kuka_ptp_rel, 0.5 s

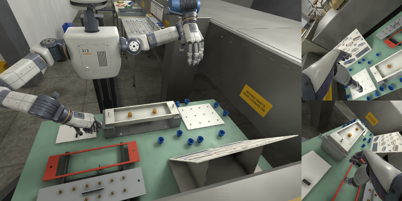R joints 77 34 -73 92 105 -72 -46, 519 -49 127, 0 0 -100, -16 99 0, 54, tips 15 12 125, 24 81 126, 7 81 126, -10 40 66, -21 39 60. L joints 21 103 20 111 103 -89 25, 401 421 402, 0 0 -100, -100 0 0, 96, tips 15 12 123, 21 -106 124, 4 -106 125, -13 -107 122, -28 -104 102. Torso joints 632. Base. Camera 990 97 690, -73 21 -65, 24 97 5

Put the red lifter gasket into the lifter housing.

R: PTP_REL {A1 -1.23, A2 6.76, A3 1.28, A4 -11.51, A5 3.97, A6 -3.46, A7 -12.77}
L: PTP_REL {A1 -0.05, A2 0.05, A3 0.01, A4 0.04, A5 0.01, A6 0.06, A7 0.04}
